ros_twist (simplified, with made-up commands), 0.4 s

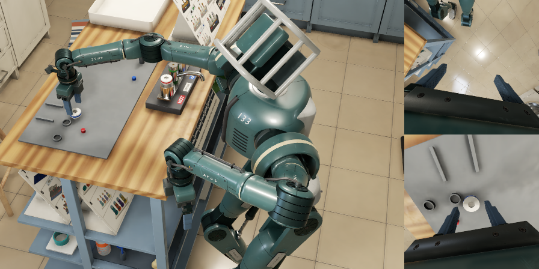R 589 -458 63, 0 1 -100, -53 -85 -1, 59. L 343 237 257, 0 0 -100, 0 100 0, 110. Base. Camera 529 1164 1485, -18 -68 -71, -97 25 0

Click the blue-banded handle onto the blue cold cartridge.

right_twist: {linear: {x: 0.000, y: 0.002, z: -0.064}, angular: {x: -0.01, y: 0.00, z: 0.00}}
right_gripper: {position: 0.034}
left_twist: {linear: {x: 0.000, y: 0.000, z: 0.000}, angular: {x: 0.00, y: 0.00, z: 0.00}}
left_gripper: {position: 0.110}
cmd_vel: {linear: {x: 0.000, y: 0.000}, angular: {z: 0.000}}
